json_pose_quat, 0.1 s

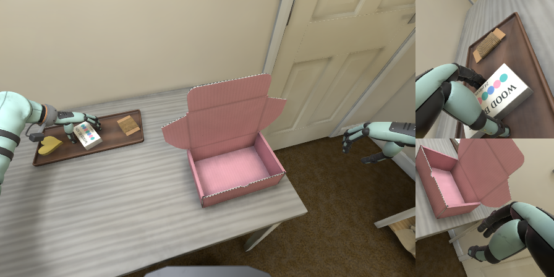R 385 -326 982, 6 6 -100, 70 71 8, 26, tips 13 20 105, 18 58 105, 4 59 105. L 575 416 819, 0 0 -100, -70 71 0, 73, tips 13 4 104, 18 -82 106, 3 -82 105. Base. Head 0 43. Camera 156 0 1333, 61 0 -79, 0 -100 0
{"right": {"position": [0.385, -0.326, 0.982], "rotation": [0.016, 0.378, 0.925, 0.037], "gripper": 0.026, "thumb": [0.013, 0.020, 0.105], "index": [0.018, 0.058, 0.105], "middle": [0.004, 0.059, 0.105]}, "left": {"position": [0.575, 0.416, 0.819], "rotation": [0.000, -0.381, 0.925, 0.001], "gripper": 0.073, "thumb": [0.013, 0.004, 0.104], "index": [0.018, -0.082, 0.106], "middle": [0.003, -0.082, 0.105]}, "base": [0.000, 0.000, 0.000], "head": [-0.002, 0.753]}

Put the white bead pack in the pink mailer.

{"right": {"index": [0.018, 0.059, 0.105]}, "left": {"position": [0.575, 0.416, 0.818], "rotation": [0.001, -0.381, 0.925, 0.002], "gripper": 0.065, "thumb": [0.013, -0.002, 0.104], "index": [0.018, -0.077, 0.106], "middle": [0.003, -0.076, 0.105]}}
